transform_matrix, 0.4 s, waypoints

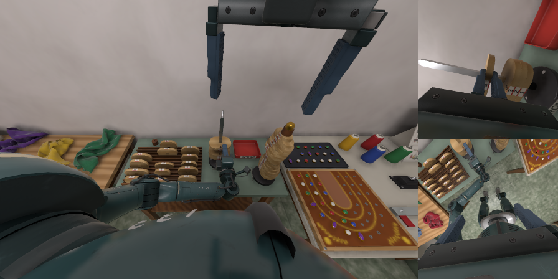R 288 16 1340, 0 0 -100, 0 -100 0, 110. L 548 94 910, 94 33 2, 2 0 -100, 14. Base. Head 18 46. Camera 105 26 1432, 66 22 -72, 32 -95 0
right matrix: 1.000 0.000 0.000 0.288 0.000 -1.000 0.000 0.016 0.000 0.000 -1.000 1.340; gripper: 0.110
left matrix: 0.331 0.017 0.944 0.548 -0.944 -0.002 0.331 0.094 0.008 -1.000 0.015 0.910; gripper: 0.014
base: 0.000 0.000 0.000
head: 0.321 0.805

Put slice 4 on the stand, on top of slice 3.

left matrix: 0.329 0.003 0.944 0.548 -0.944 -0.006 0.329 0.093 0.007 -1.000 0.001 0.887; gripper: 0.009
head: 0.333 0.798
